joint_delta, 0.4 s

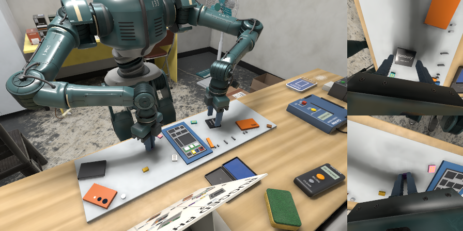R joints 66 37 -87 105 -112 84 41, 413 -131 27, 0 0 -100, -47 88 0, 11. L joints 76 41 -96 106 75 -79 142, 420 154 44, 0 0 -100, 97 -26 0, 60. Torso joints 404. Base. Camera 869 -296 533, -68 40 -61, 51 86 -1

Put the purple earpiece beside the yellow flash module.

R519495510503520518477497
